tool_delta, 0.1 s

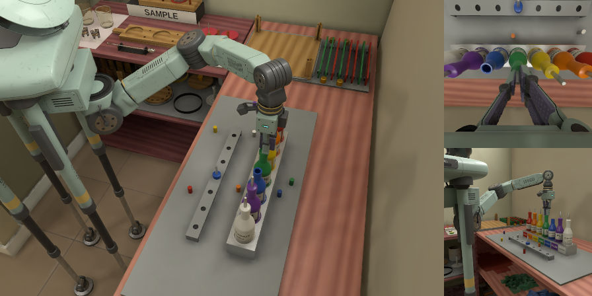R 101 748 676, 0 100 0, 31 0 95, 7. Base. Camera 981, -3 74 67, 100 4 0

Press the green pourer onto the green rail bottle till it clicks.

R500500499500500500519 B500500500
